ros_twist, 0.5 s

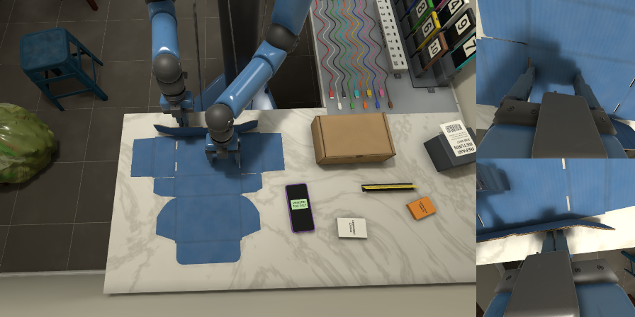R 404 -82 55, 25 8 -96, 25 -97 -1, 7. L 487 75 17, 18 4 -98, 23 -97 0, 80. Base. Camera 741 185 857, -30 -7 -95, -21 98 -1

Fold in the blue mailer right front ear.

right_twist: {linear: {x: 0.014, y: -0.144, z: -0.049}, angular: {x: -0.01, y: 0.04, z: 0.00}}
right_gripper: {position: 0.009}
left_twist: {linear: {x: 0.000, y: 0.000, z: 0.000}, angular: {x: 0.00, y: 0.00, z: 0.00}}
left_gripper: {position: 0.080}
cmd_vel: {linear: {x: 0.000, y: 0.000}, angular: {z: 0.000}}
